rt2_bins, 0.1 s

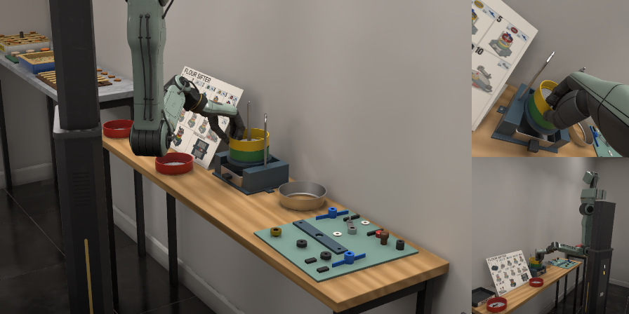R 355 336 149, 26 4 -96, 95 15 26, 0, tips 20 47 148, 30 65 150, 6 61 148, -16 66 146. Base. Camera -82 -2009 966, 18 92 -35, 98 -19 0

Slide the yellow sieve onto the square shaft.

0 129 127 128 128 128 128 255 128 128 128 128 128 128 128 128 128 128 128 128 128 128 128
